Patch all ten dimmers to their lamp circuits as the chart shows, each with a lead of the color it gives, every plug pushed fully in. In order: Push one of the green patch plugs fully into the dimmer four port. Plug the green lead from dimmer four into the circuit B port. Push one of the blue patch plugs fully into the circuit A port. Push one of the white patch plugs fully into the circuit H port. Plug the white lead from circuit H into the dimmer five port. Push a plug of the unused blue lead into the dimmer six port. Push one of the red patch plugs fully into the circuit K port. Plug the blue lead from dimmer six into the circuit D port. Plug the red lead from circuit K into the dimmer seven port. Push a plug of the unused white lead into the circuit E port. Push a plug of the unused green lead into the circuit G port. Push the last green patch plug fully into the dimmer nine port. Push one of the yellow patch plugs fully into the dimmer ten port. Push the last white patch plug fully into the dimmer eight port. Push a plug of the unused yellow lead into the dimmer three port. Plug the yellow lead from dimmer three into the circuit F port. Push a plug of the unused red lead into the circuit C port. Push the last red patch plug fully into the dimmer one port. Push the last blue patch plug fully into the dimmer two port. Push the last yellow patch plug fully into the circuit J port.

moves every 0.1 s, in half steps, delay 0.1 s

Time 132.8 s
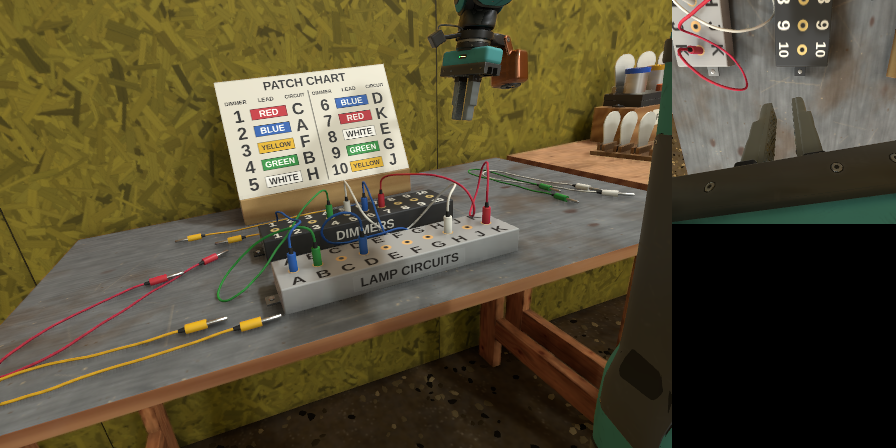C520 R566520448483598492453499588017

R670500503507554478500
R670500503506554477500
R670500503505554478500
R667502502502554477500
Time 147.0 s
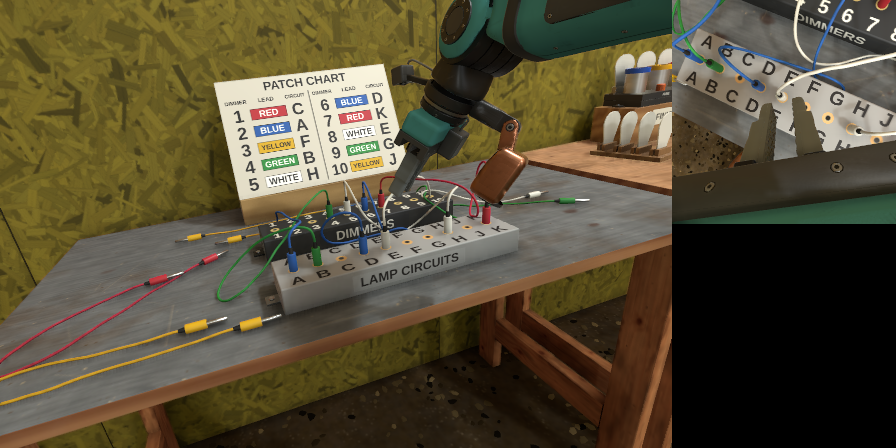C520 R520533389460587529559500581018

R610436571485488477500
R629466583488488482500
R639492588490488485500
R638522586491488487500
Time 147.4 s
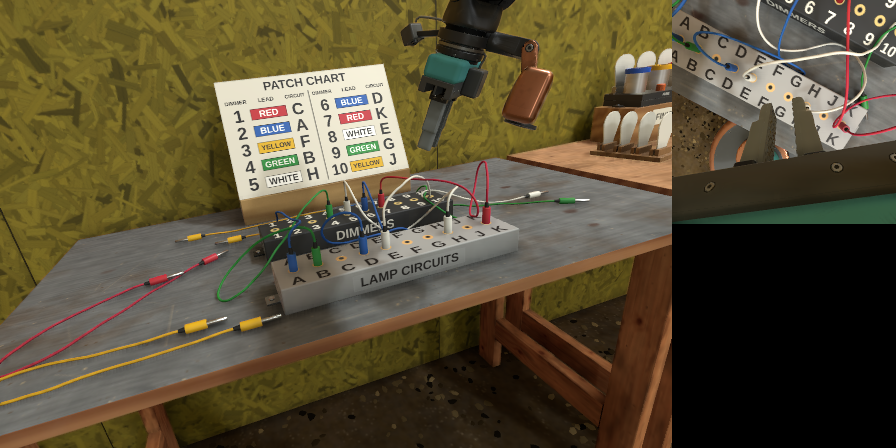C520 R535521398472594518553500585018

R632550580492486484500
R616582570491486482500
R601608558490486481500
R580624545490488478500
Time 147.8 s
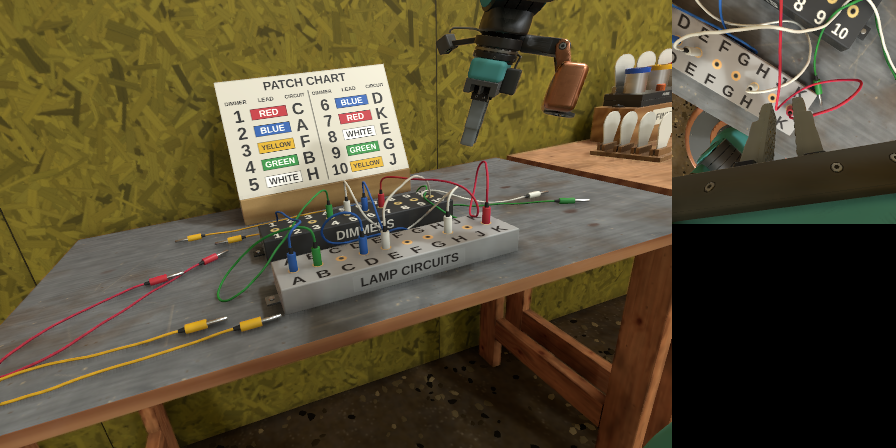C520 R555527411478597512547500588018

R564628535490490478500
R543608522492492481500
R528580513495494484500
R516546506
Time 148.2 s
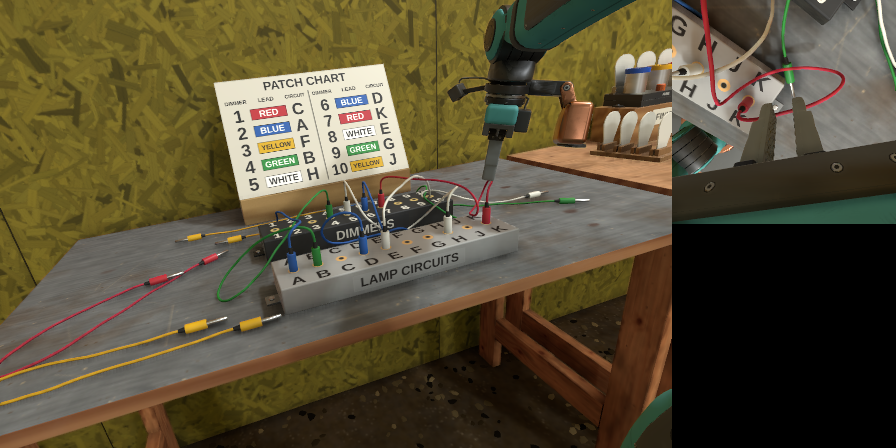C520 R566546418488599505542501591018

hold
hold
hold
hold
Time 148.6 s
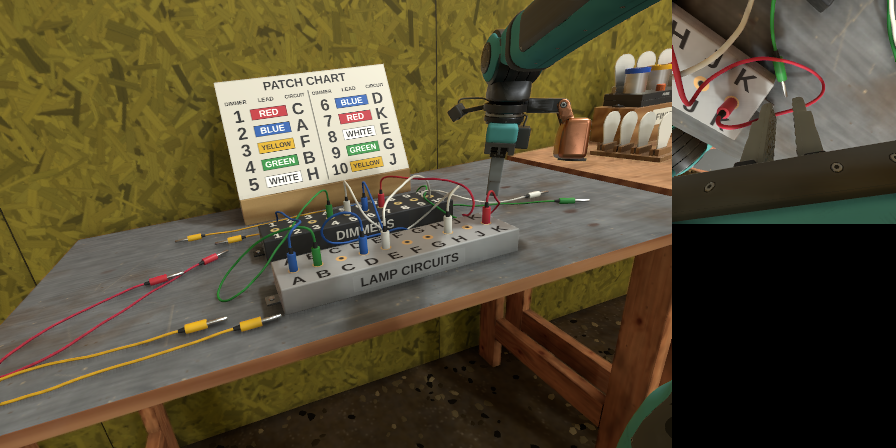C520 R568552419491600504540500592018

hold
hold
R512496492502500503495
R528494484504502509500
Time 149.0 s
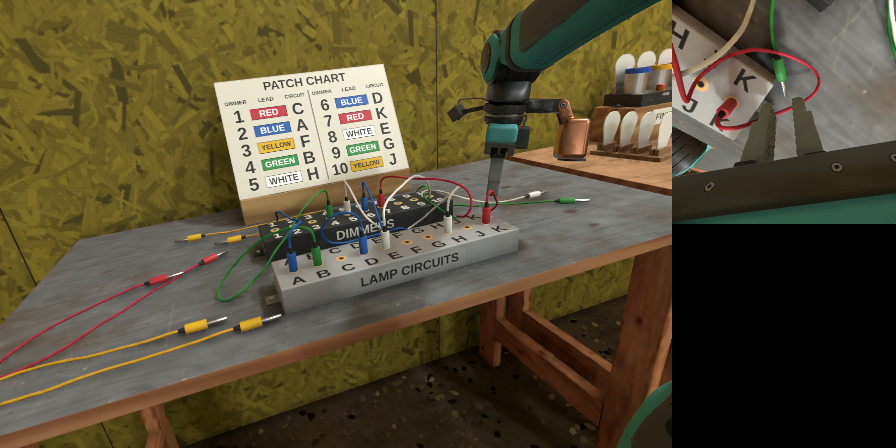C520 R568552419492600504540500592018

R553496472508504516500
R569500464511504524500
R568516465512504526500
R552536473512504526500
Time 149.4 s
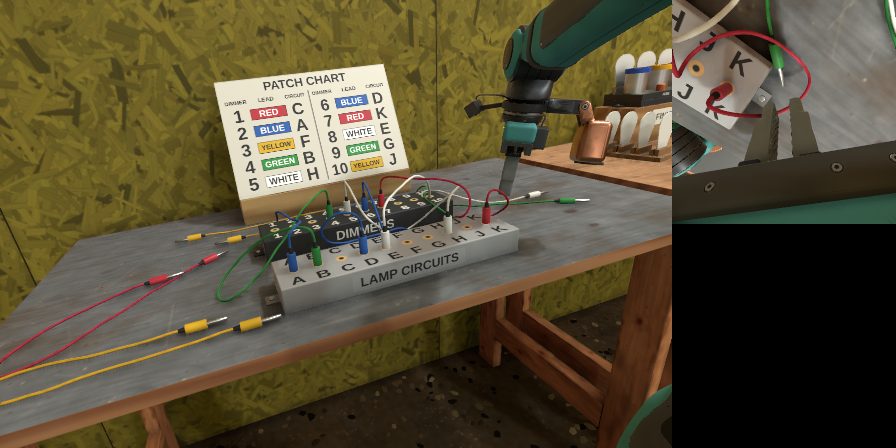C520 R574551416485599507542500591013

R523556487509502518500
R494570502508502512500
R465570516502500499500
R447564525495500489500
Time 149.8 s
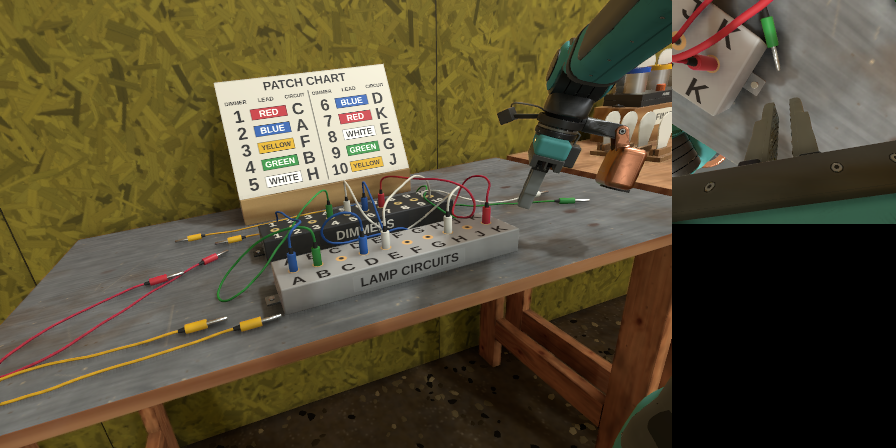C520 R580559413473595513543500590013

R444552525491500482500
R454542521491500482500
R467528512493500486500
R481518508496500491500
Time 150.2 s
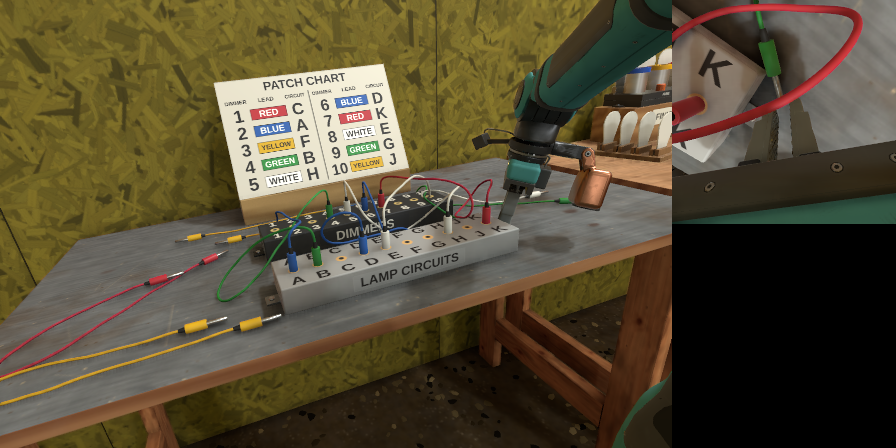C520 R572568417480597509543500590013

R489510502498500494500
R497504499
hold
hold
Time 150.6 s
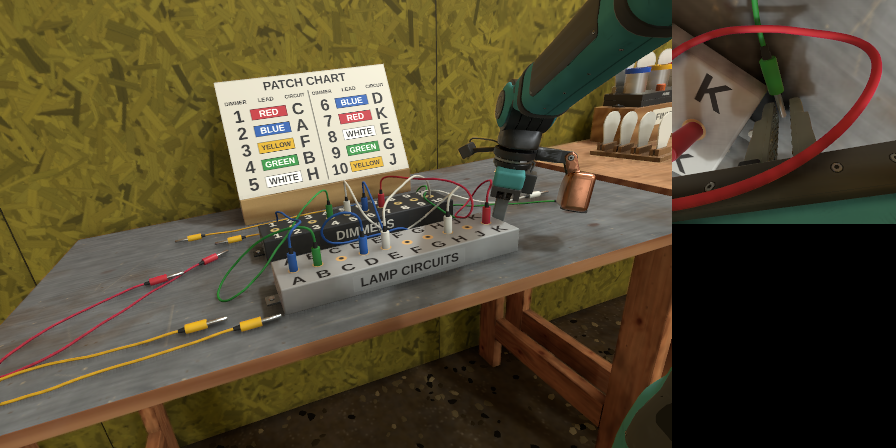C520 R570571418484598507543500590013

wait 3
R501496497
hold
hold
R501498497500500500487
hold
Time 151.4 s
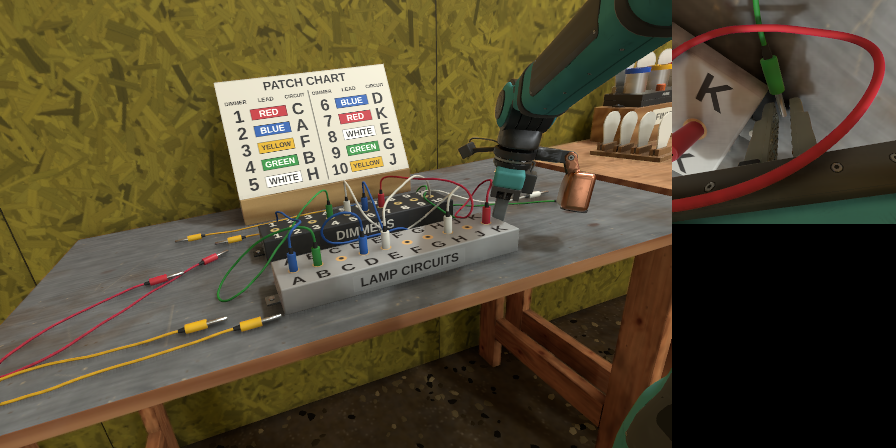C520 R570571418484598507543500590012

hold
R499498498
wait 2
R511496502
R525492510500494500500
R549490520500482500500
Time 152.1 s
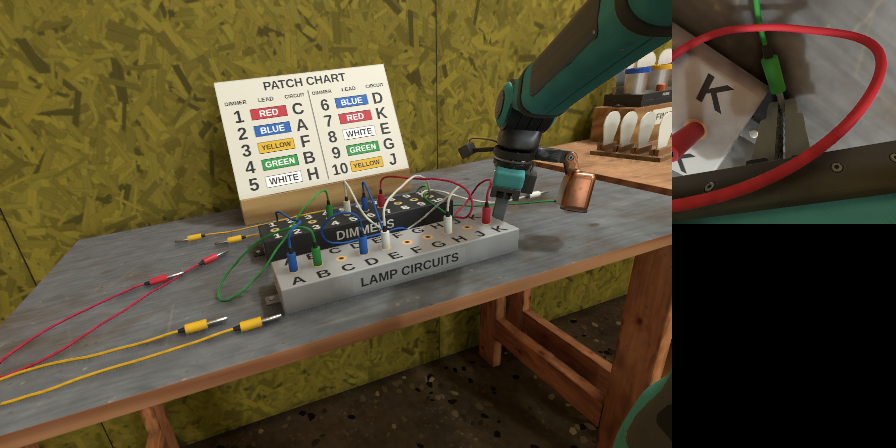C520 R570571418484599507543500590004

R571490532500466500500
R591492540500450500500
R602496543500440500500
R594498536502442499500
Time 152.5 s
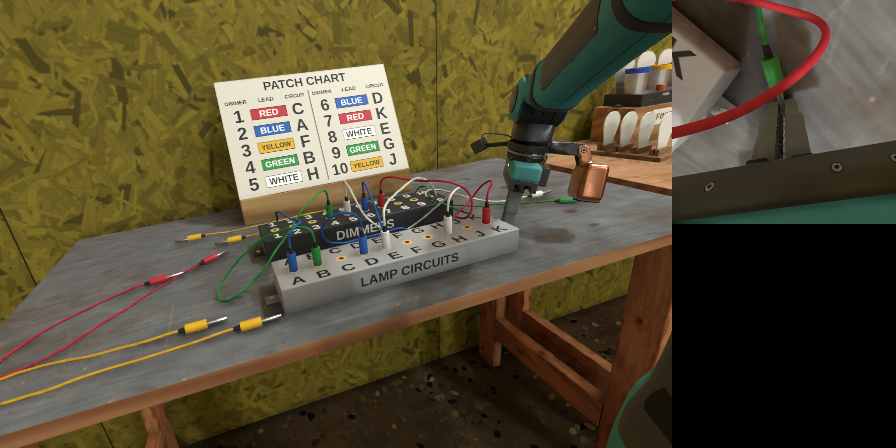C520 R579570422483598505529500596004

R576502529502452499500
R550504517502468499500
R531506511502480499500
hold
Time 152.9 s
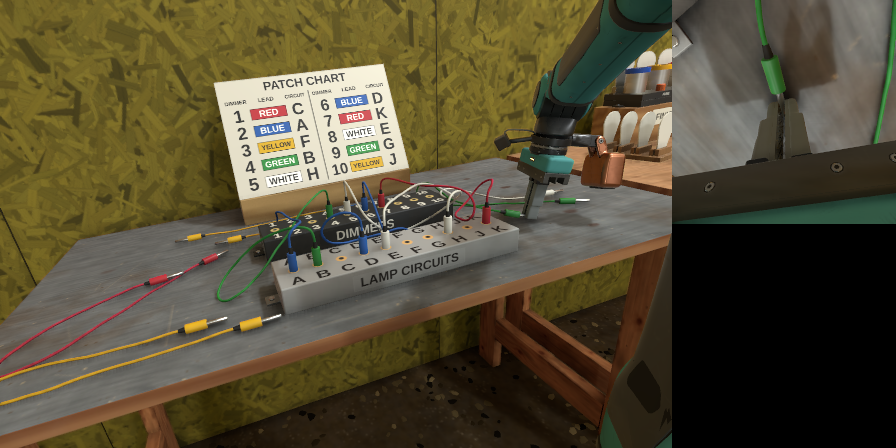C520 R592570428482598500502500600004

hold
hold
hold
R499498498497500499514
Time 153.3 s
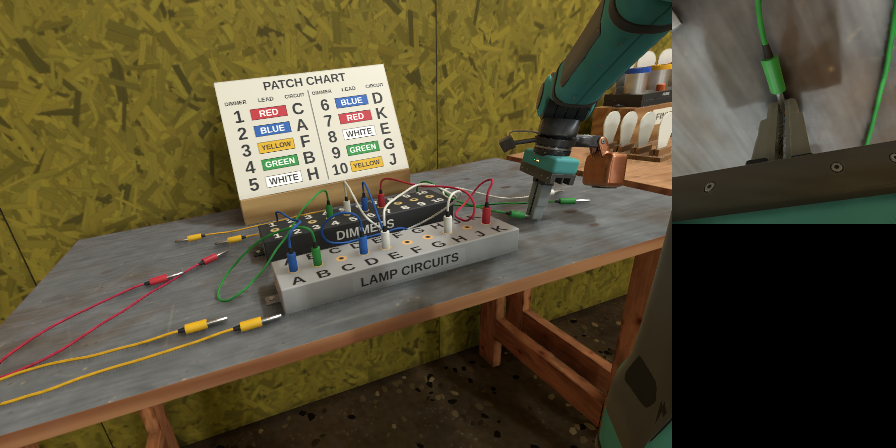C520 R594571429483598500497499600004

R499496498
R499484498498500497500
R501466497500500493500
R498438497501500483500
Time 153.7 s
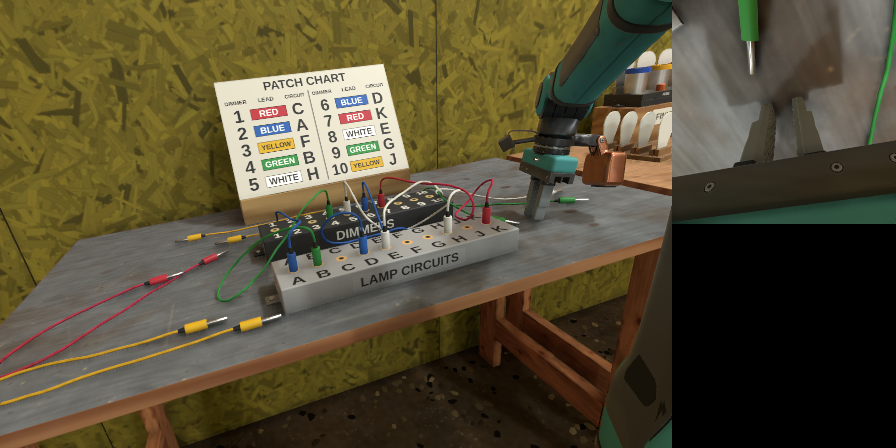C520 R594570429483599499497501600018

R493418497501500476500
R483420497501500466500
R472436497501500458500
R457458497501500447500
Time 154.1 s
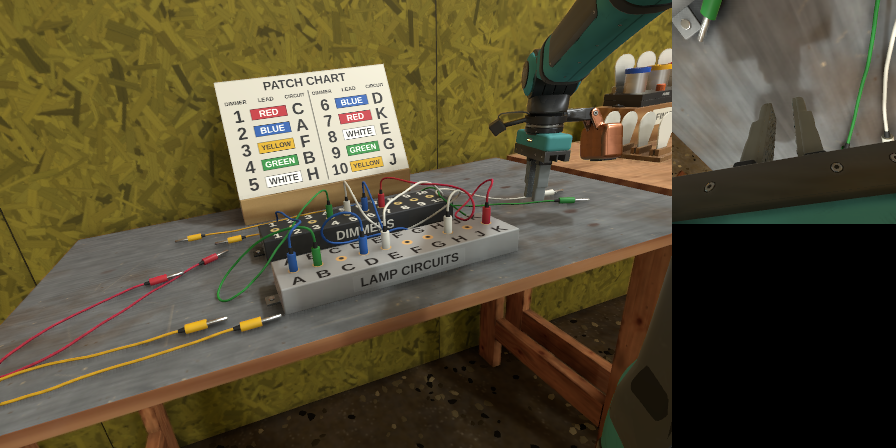C520 R593559428497600499497501600018

R449474495501500440500
R452486496502500446500
R462492497503500457500
R479496497502500474500
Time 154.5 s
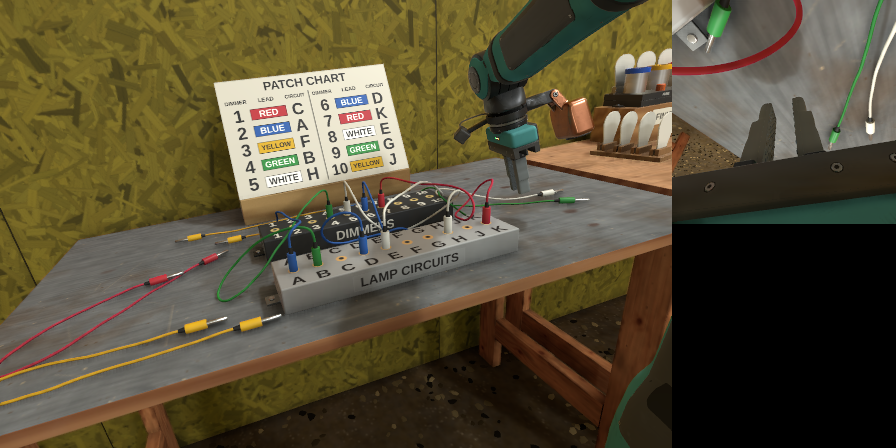C520 R585555428527596499498501600018

hold
R496498498
hold
hold
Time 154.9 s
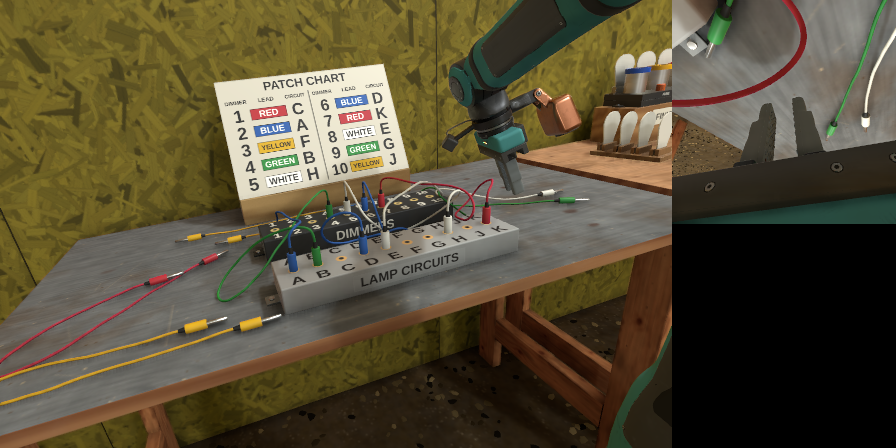C520 R583555428534594500498501600018

hold
R501498494501504504500
R501498487502512511500
R504500473504528521500
R503502462505542530500
R501502451508556541500
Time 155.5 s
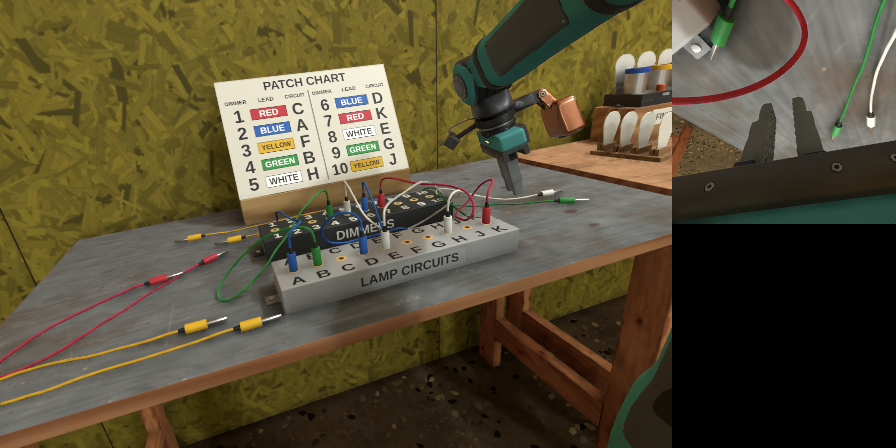C520 R584555427530595499503500600018

R497504445512566547500
R486504442517574551500
R474502443521576551500
R461502449524570544500
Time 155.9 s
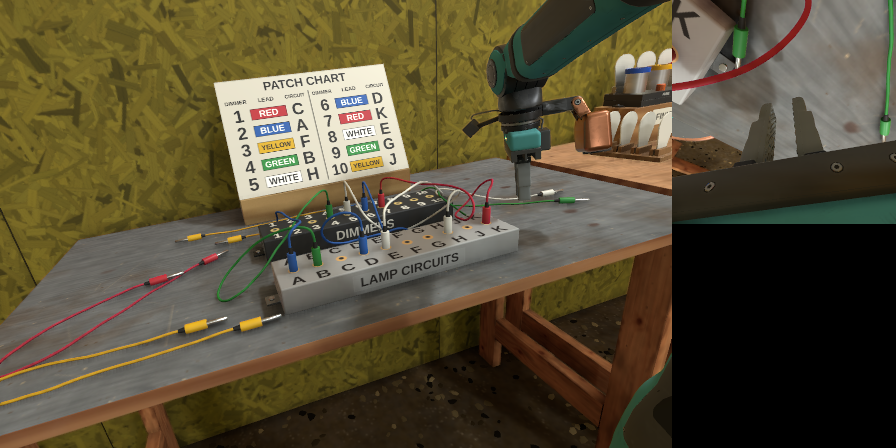C520 R583556419507600499536499593018

R455502458524562537500
R457500468520548527500
R467500479515534519500
R481498489508520512500
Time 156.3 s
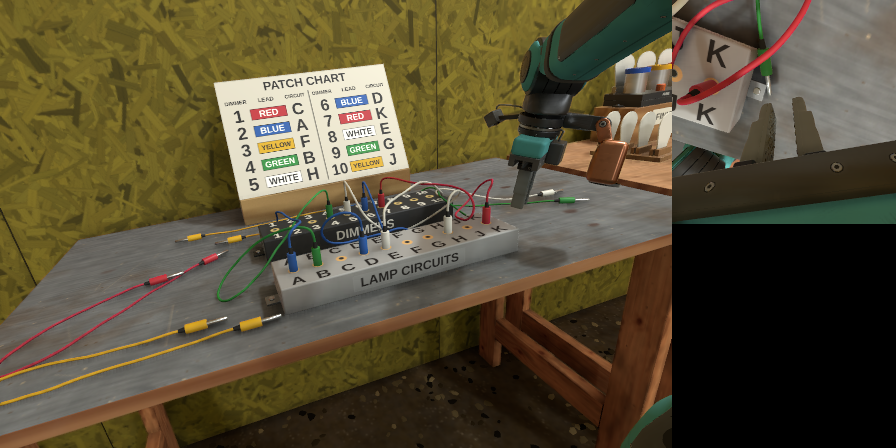C520 R577557412487598513566499575018

hold
R498498497
hold
hold
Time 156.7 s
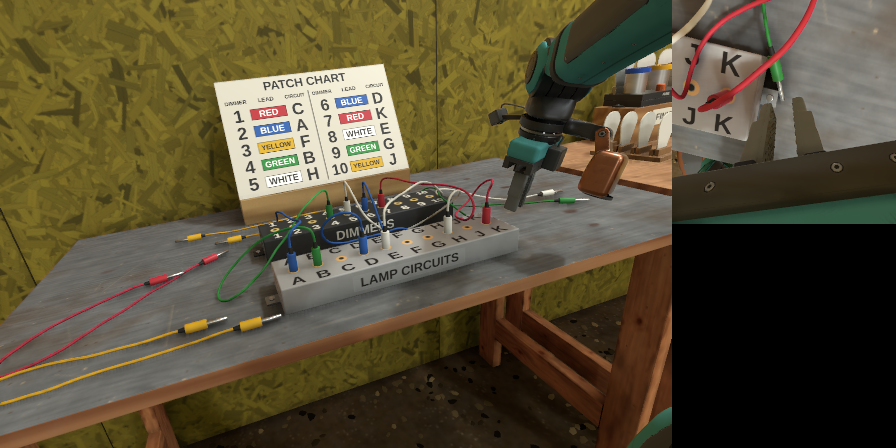C520 R575557411483597517573500569018

R497506502505502504500
R494516506510502508500
R489528512516504513500
R486534514519506514500
R487532513515504512500
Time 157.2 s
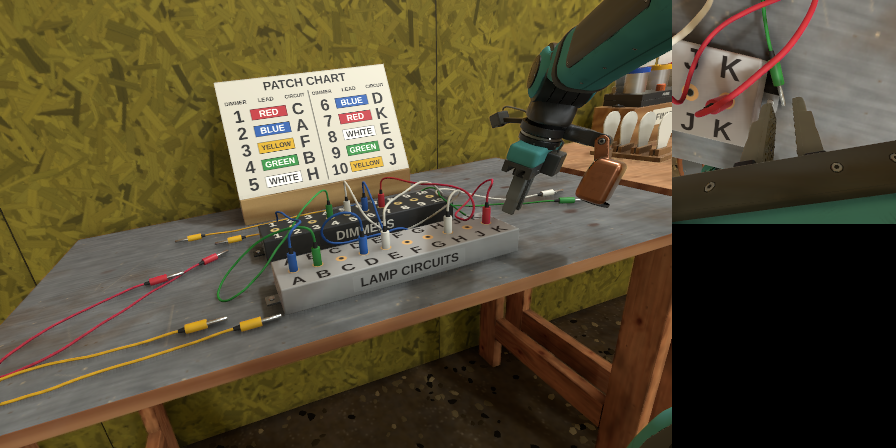C520 R574559412480596521573500568018

R491524508510504508500
R495514503
R498506501
hold
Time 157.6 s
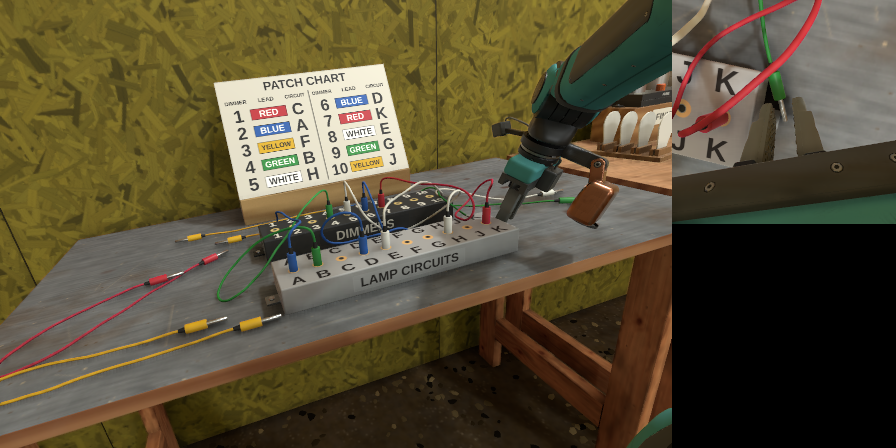C520 R572564414476593528575500566018

hold
hold
R502500499
R500504500
R498508501
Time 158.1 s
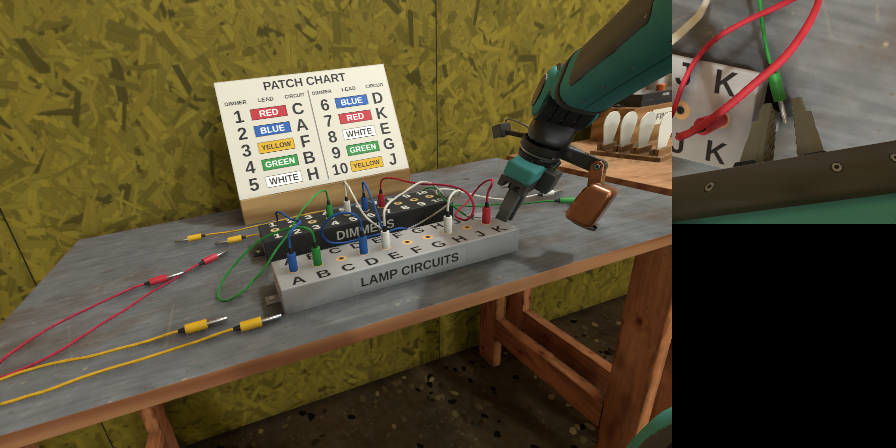C520 R572564414476593528575500566018

R497510502
R498512504
R498512504
R497512502
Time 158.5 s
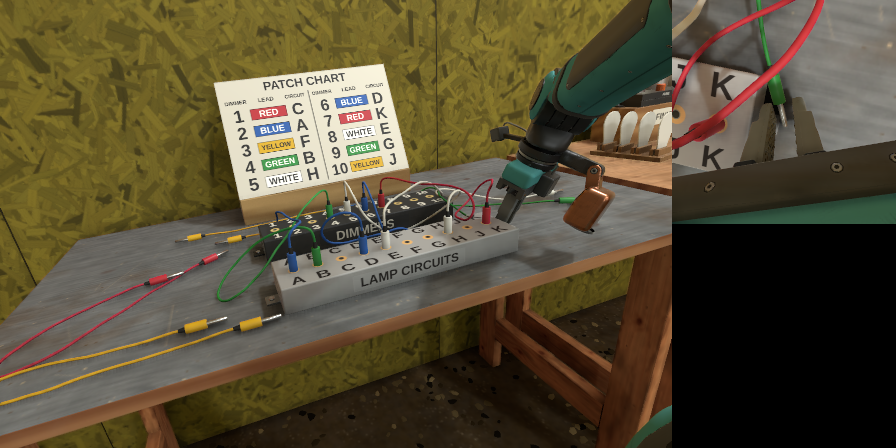C520 R571566414476593528575500566018

R497512502
R497512502
R497512502
R497510502
